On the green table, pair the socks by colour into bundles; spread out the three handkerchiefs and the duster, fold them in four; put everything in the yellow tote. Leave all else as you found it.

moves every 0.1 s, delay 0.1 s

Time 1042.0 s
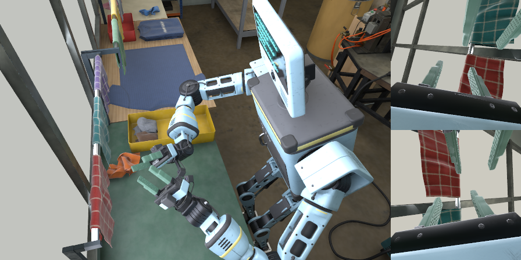C549 R457682369437454437561421497061e499699480 L465674356424443530438578491054e570726300

L497524479504496496500e505476480
R500500500 L499524474504495496500e506477481
L501523470503493496500e507478482
L502522467503493497500e508479484
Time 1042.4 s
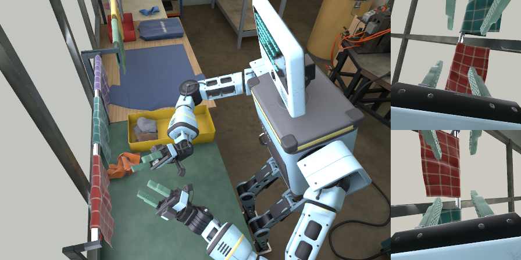C549 R457682370437454437561421497061e499699480 L464683350420445523442581492054e572716292

L504519465503493498500e509481486
L505517465503493498500e509483488
L506516468502493499500e508486490
L507512471502493499500e507488492
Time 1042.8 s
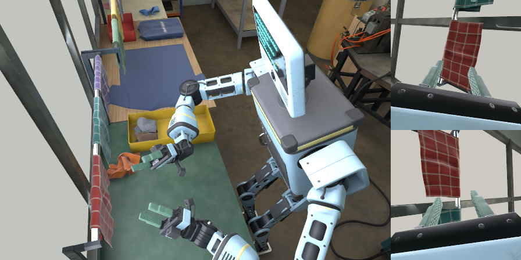C549 R457682370437454437561421497061e499699480 L466693333415448510447584490054e576708285

L506509475502494499500e507491493
L505507481501496500500e505493495
L504505487501497500500e503495497
L502502493
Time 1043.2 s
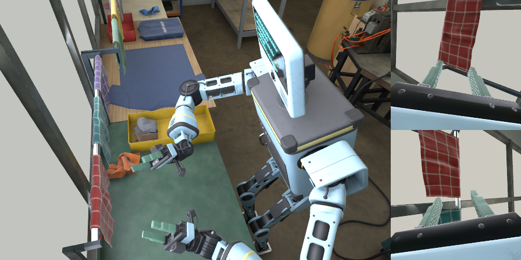C549 R457682370437454437561420497061e499699480 L469698322414448502448585488054e579703282

hold
hold
hold
R498504498498501500500 L498500499
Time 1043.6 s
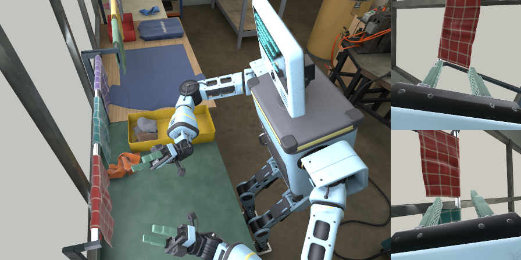C549 R457682370437454437561421497061e499699480 L469698321414448501449585487054e579703282

R495508496496502499496 L495500498
R493512492494502497500 L491501497500500501500
R490513491492502497500 L489501497
R487514490490503497500e506512474 L486501497
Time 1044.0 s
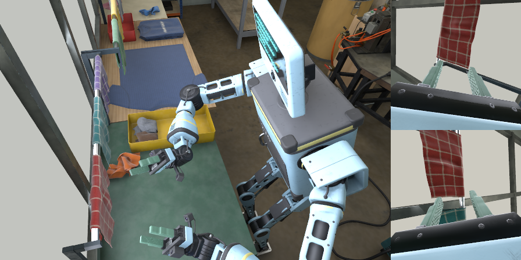C549 R455686367434452442558419501057e500702476 L467698320415447501448584487054e578703283

R485513490490504496496 L484500496500500501500
R485510490490504496500 L483500495
R483507492491503496500 L482501495
R480502492494502498500 L480500495
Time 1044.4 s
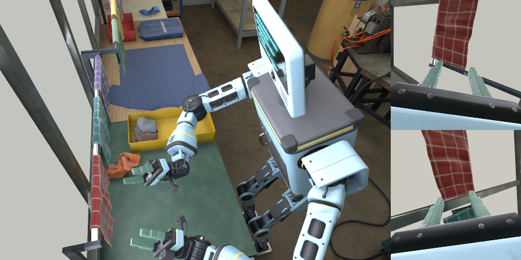C549 R449691363429448453554417511053e503708464 L460699318415447501447584487054e573704285

R478501492498501499500 L477499495
R478500492 L476498495
R479500493 L478496495
R483497495 L484495496
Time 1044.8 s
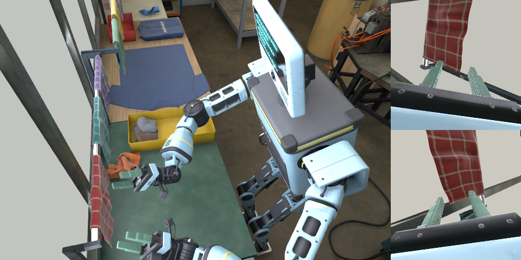C549 R439691359428447456553416513053e505707455 L450698316415447501447584487054e567705289

R488494496 L489492497e491494503
R492492498 L493490498
R495491499 L495490499
R498493500 L498494500
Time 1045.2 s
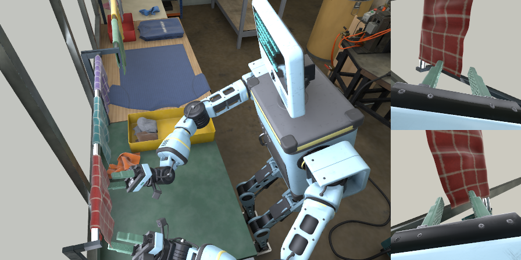C549 R434688358428447456553416513053e506704451 L445694314415447501447584487054e563703291

hold
R500501500
hold
R500500500500500500495 L500500500500500500493
R500498500 L499498499
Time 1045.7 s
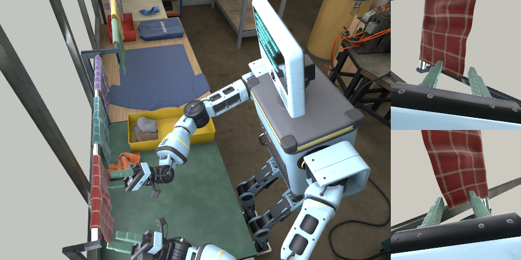C549 R434687358428447456553416513053e506704451 L445693314415447501447584487054e563702291

R499496500500500499488 L498495499499499500491
R498496500 L498495499
R498497500 L499496500
R499498500
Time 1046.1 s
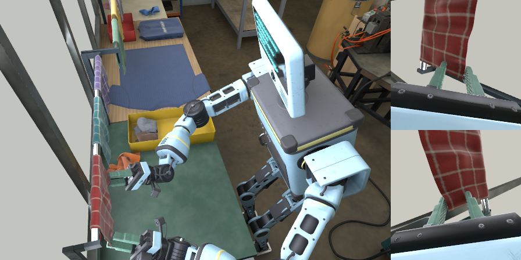C549 R433686358427448456552416513039e505703451 L444692314415447500447584486038e562702291

hold
hold
R500500500500499500488 L500500500500500500490
L499500500500500500490
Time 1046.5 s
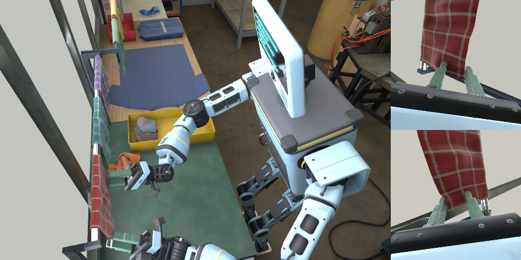C549 R433686357427448456552416513039e505703451 L444691314415447500447584486038e562702291

L499500500500500500490
hold
R500499500500500500488 L500499500500500500490
L500499500500500500490
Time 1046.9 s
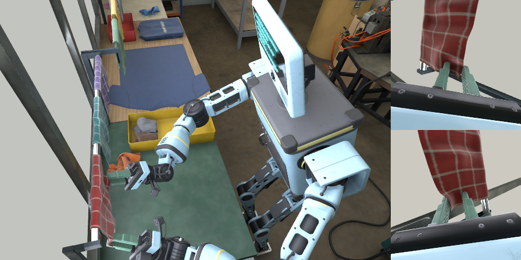C549 R433686357427448455552416513027e505703451 L444692314415447500447584486026e562702291

R499500500 L500500500500500500497
hold
hold
hold
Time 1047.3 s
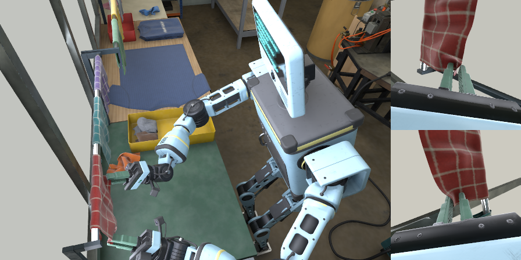C549 R433686357427448455552416513015e505703451 L444691314415447500447584486013e562702291

R501500500500500500493 L500500500500500500493
hold
L500500500500500500505
hold
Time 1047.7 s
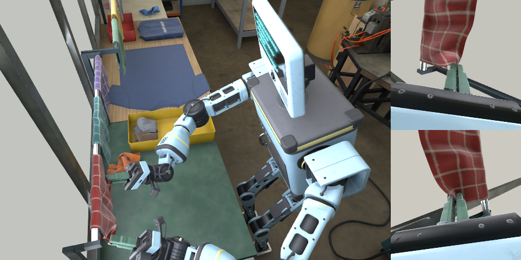C549 R433686357427448455552416513006e505703451 L444691314415447500447584486003e562702291

R499500500500500500494 L500500500500500500495
hold
hold
hold
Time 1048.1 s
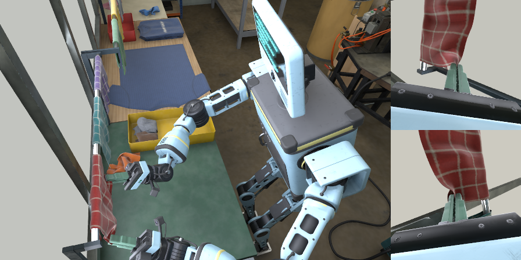C549 R433686357427448455552416513002e505703451 L444691314415447500447584486002e562702291

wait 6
R504500501500501499500 L504498500501500499500
R509500502501501497500e497500509 L509497501501500497500
R514500504501501495500e496501515 L514495503501501495500
R517500505501501494500 L517494504502501494500
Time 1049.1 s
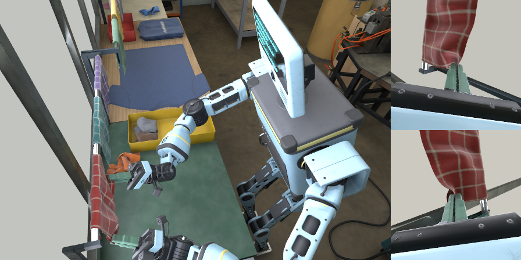C549 R436685358425450455550414512002e505703453 L446691314414449500450586487002e564701289

R520501505501501492500 L520494504502501492500
R521500505501501491500 L522493504502500491500
R522498505502501491500 L523491504502500491500
R523496505502501491500 L523491505502501491500
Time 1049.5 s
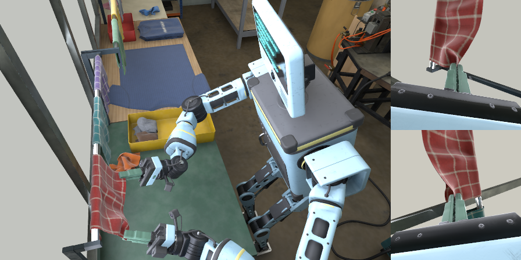C549 R444686360419461456539408510002e503705460 L455688316408460499461591491002e573698283

R522495506502501490500e497497509 L523490505502501490500
R522494505502500490500e497495507 L523491505502500490500
R522493505502500490500e498496505 L522492505502500490500
R523495505502501490500e499497502 L522494505503500490500
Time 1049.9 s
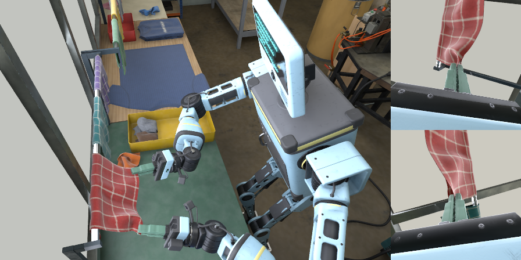C549 R454683363414475455525403506002e502704464 L465684318403474498474596494002e582691278

R523497506502501490500e499497501 L522496506503500490500
R522498507502501490500e499497501 L523498506502500489500
R521498507502501488500 L522499508502500488500
R522499508502501487500 L522500508503500487500
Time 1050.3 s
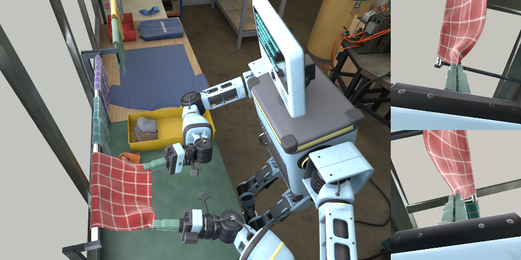C549 R464682366411490455510401502002e502703465 L475682321401490497490599498002e590684275

R523500508503501487500 L522500508503500487500
R523501508503500487500 L522500509503500487500
R523500509503500487500 L522500510503500487500
R522500510503501487500 L522501510503500487500
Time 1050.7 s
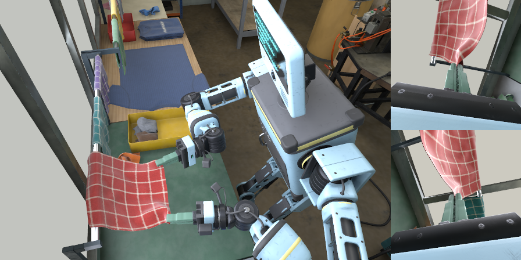C549 R474682370411509456491400497002e502703464 L485682325400509497509600502002e596679274

R520499509502501488500 L521501510503500488500
R518500508502501489500e500495493 L518501509503500489500
R514500506502501491500 L514500507502500491500
R510499505502501494500 L510500505501501494500
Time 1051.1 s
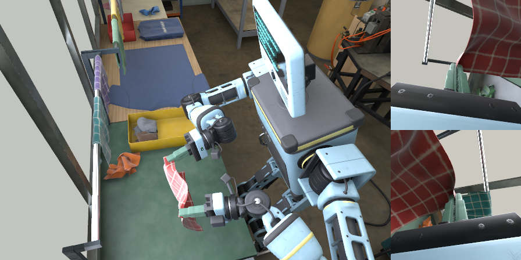C549 R483682374413526457474404494002e502702461 L493682329403526498525597507002e599676273

R505501503501500497500 L505500503501501497500
hold
hold
hold
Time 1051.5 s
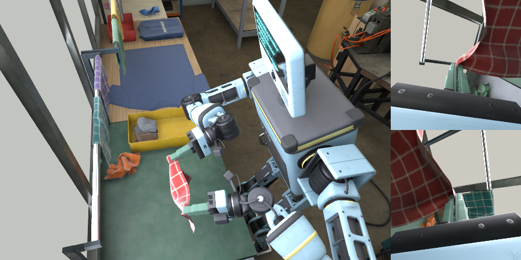C549 R484682375414530458471405492002e502701460 L495682330404529499529595507002e599675273

hold
hold
hold
R500500500500500499500 L500500500500499499500
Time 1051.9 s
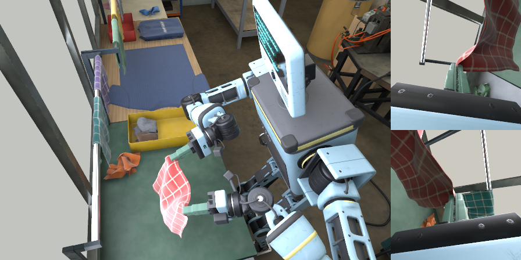C549 R484682375414530458471405493002e502701460 L495682330404529499529595507002e599675273

hold
L500500500500500500500
hold
hold
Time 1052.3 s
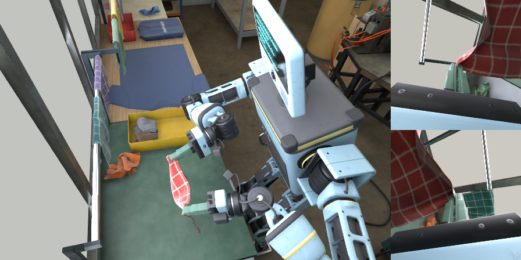C549 R484682375415530458470405493002e502701460 L495682330405530498530595507002e599675273

hold
hold
hold
hold
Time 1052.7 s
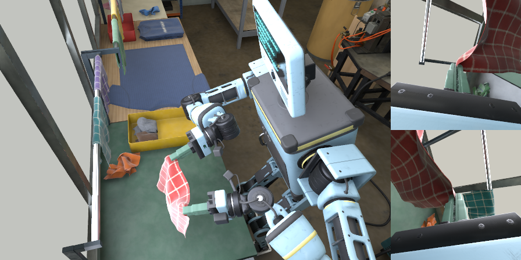C549 R484682375415530458470405493002e502701460 L495682330405530498530595507002e599675273

hold
hold
hold
hold
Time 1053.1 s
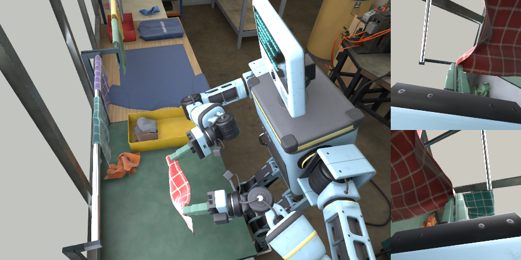C549 R484682375415530458470405493002e502701460 L495682330405530498530595507002e599675273

hold
hold
hold
hold
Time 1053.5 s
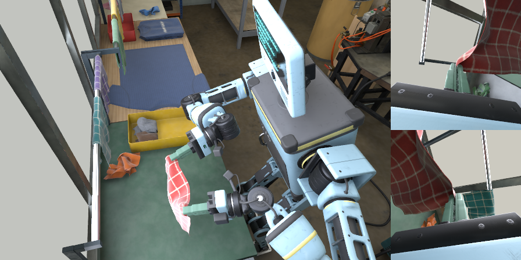C549 R484682375415530458470405493002e502701460 L495682330405530498530595507002e599675273

hold
hold
hold
hold
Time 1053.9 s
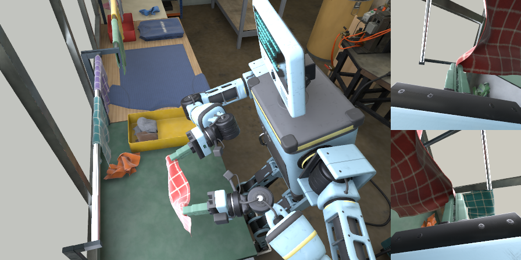C549 R484682375415530458470405493002e502701460 L495682330405530498530595507002e599675273

hold
hold
hold
hold
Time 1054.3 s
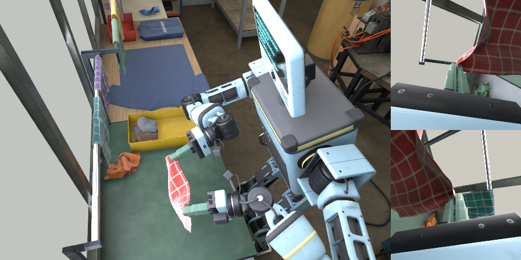C549 R484682375415530458470405493002e502701460 L495682330405530498530595507002e599675273

hold
hold
hold
hold
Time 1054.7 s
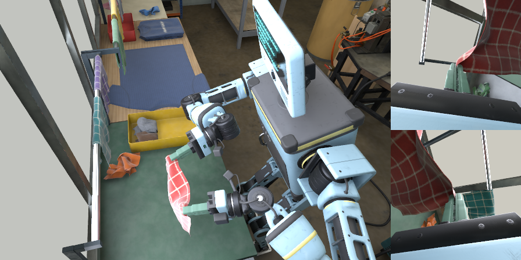C549 R484682375415530458470405493002e502701460 L495682330405530498530595507002e599675273

hold
hold
hold
hold
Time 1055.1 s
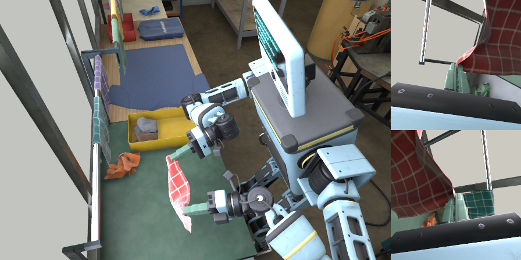C549 R484682375415530458470405493002e502701460 L495682330405530498530595507002e599675273

hold
hold
hold
hold
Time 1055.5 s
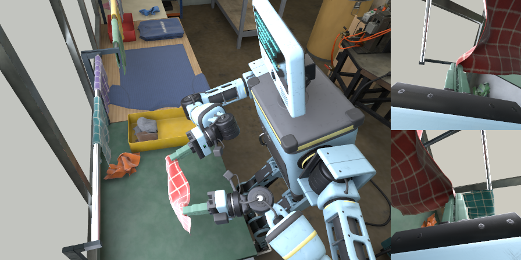C549 R484682375415530458470405493002e502701460 L495682330405530498530595507002e599675273

hold
hold
hold
hold
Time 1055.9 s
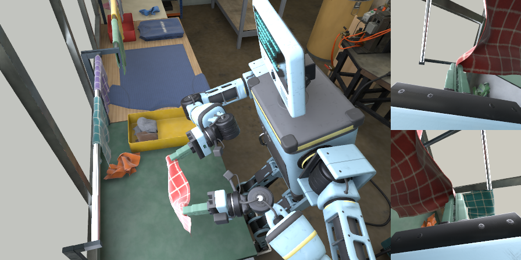C549 R484682375415530458470405493002e502701460 L495682330405530498530595507002e599675273

hold
Re498496501
Re494483505 Le501496500
R500499499e491472509
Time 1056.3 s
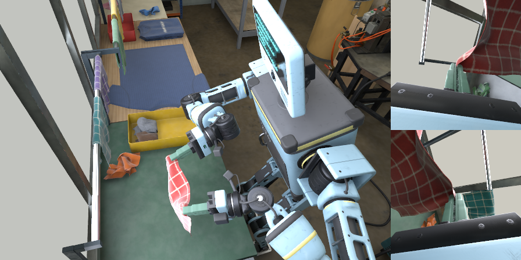C549 R484682375414530458470405493002e502700460 L495682330405530498530595507002e599675273

Re491466510
Re493465510
Re495465510
Re497464508
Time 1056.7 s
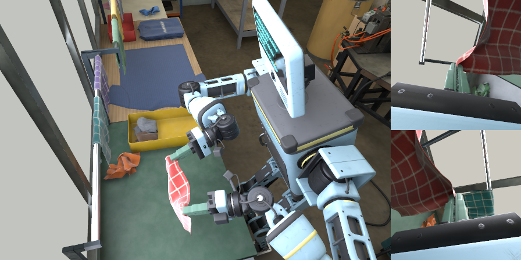C549 R484682375414530458470405493002e498687464 L495682330404530498529595507002e599674273

Re498465507
Re500465506
R501499500e501473505
R501499500500500500500e501486502
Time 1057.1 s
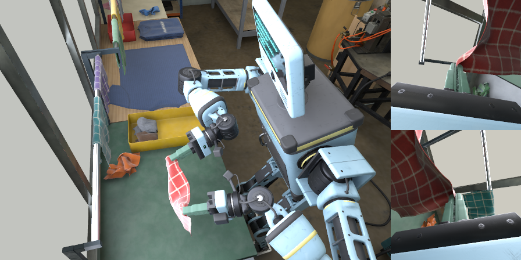C549 R484682375414530458470405493002e497672467 L495682330405530498529595507002e599674273

R500501500
hold
hold
hold
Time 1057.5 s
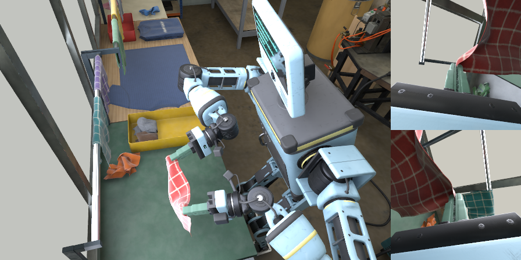C549 R484682375414530458470405492002e498668467 L495682330405530498530595507002e599674273

hold
hold
hold
R497503505500500498500 L497503504500500498500
R493507510501500496500 L493507509501500496500
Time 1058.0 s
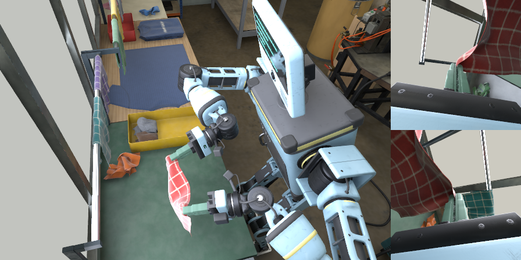C549 R484682375414530458470405492002e498668467 L495682330405530498530595507002e599674273

R488511516502500493500 L488510514501500493500
R485513520502501491500 L486513517502499491500
R483516523502501490500 L484516520502499490500
R481517525503500489500 L482518522502499489500
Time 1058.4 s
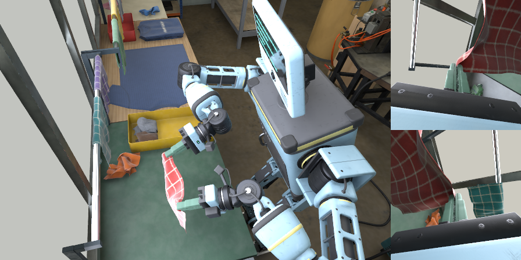C549 R479687382418541460460409490002e497671475 L490687336408540498540591510002e589672275

R480518527503500489500e502505530 L481518524502499488500
R480518527503501489500 L482517524502499488500
R481518527503501489500 L482517523502500488500
R481518526503500488500 L482518522502500488500
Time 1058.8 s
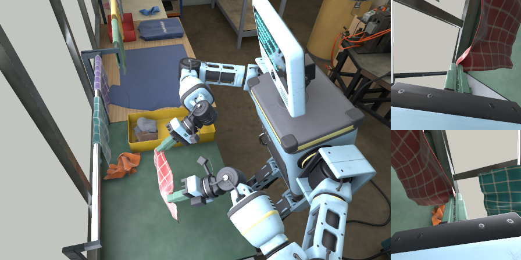C549 R470695394425555463446417486002e497674488 L482695346417555499555583513002e572670281

R482516524502500489500 L483516522502499490500
R484514522502501491500 L485514519502499491500e475496518
R488511517502501493500 L489511515502500493500
R492508512501500495500 L493507510501500495500
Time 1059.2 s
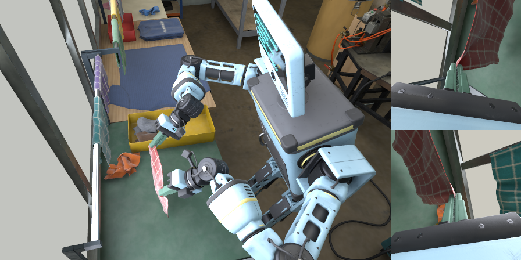C549 R463702404434567466434427484002e499677498 L475702355426567500566573516002e559669289

R496504506501500497500 L497504505
L499501502500500499500
hold
L500500499
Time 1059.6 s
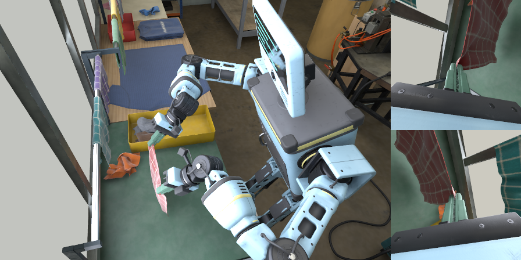C549 R461703406437570466431430483002e499677500 L473703357428570500569571517002e555669292

hold
hold
hold
L500500500
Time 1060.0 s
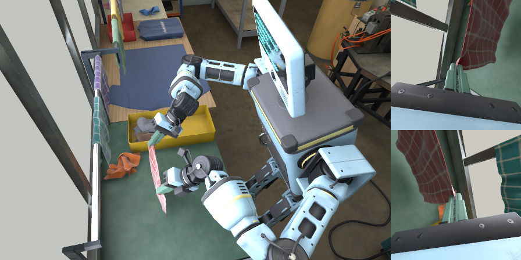C549 R461703406437570466431430483002e499677500 L473703357428570500569571517002e555669292

hold
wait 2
R500501500 L500501500
R497505500 L497504499501500499500
R495509499500500498500 L495509498501500498500
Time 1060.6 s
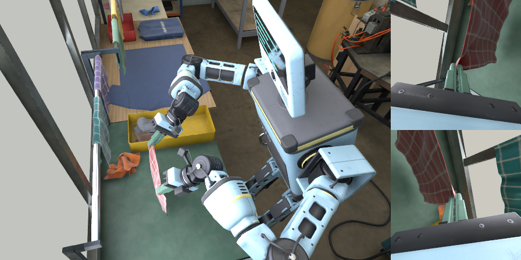C549 R461703406437570466431429483002e499677500 L473703357428570500569571517002e555669292

R493514499501500497500 L493514498501500497500
R493518499501500496500 L492518498501500496500
R494521499501500496500e499506497 L494521498501500496500
R497521499501500496500e500505499 L497521499501500496500
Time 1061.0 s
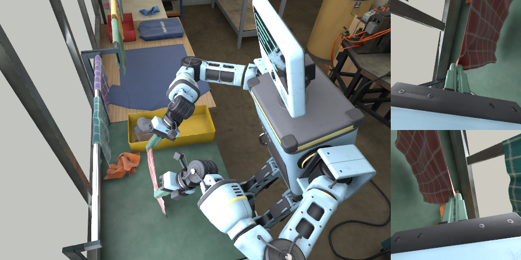C549 R459709405440573467428432482002e499680499 L471709356431573501572567518002e554672293

R502520501501500496500 L502520500500500496500
R507519502501500497500 L508519502500500496500
R514520504501501497500 L514520503500499496500
R519517504501501497500 L518517504500499497500
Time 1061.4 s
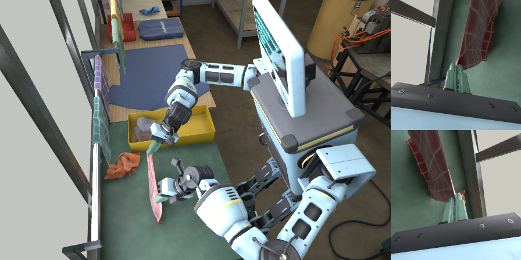C549 R459718406443576468425437481002e499683499 L471718356436577502576563518002e554675293

R521517504501501497500 L521516504500500497500
R521518505502500497500 L522517505500500497500e504503496
R520518505502500497500 L520518505500499497500
R518518504501501497500 L518518504500499497500
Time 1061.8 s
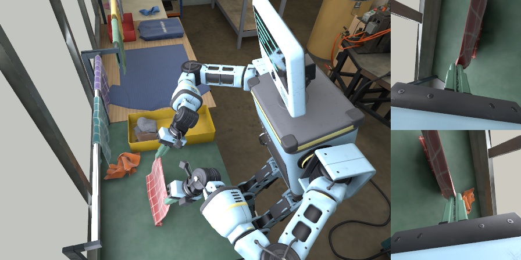C549 R468725408446579470422440481002e500687501 L480725358439579502578560519002e555678292

R516518504501501498500 L517518504500500497500
R516519503501500498500 L517518504500500497500
R517518503501500497500 L517518504500499497500
R517518504502500497500e501506501 L517518504500499497500
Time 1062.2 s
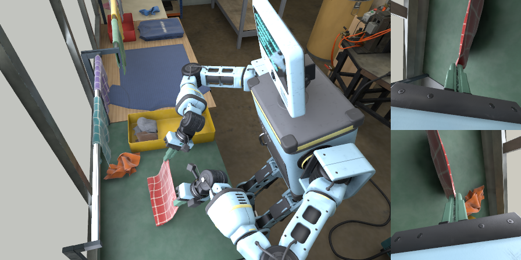C549 R475733409449581472420443481002e501691502 L488733360442582501580556520002e556681291

R517519504502500497500e501506500 L516518504500500497500
R516519504e502508500 L516519504500500497500
R516518503501501498500 L516518504500499497500
R517519504501501497500 L517518504500500497500
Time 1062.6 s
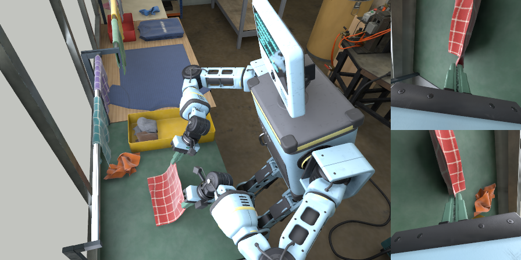C549 R483741411451583474418446480002e501694502 L495741362446584501582553520002e556685291

R517518503501500497500 L517518504500500497500
R516519503502500498500 L517519503
R516519503502501498500 L516519504500499497500e499508502
R517519504502501497500 L516519504500499496500e498507503
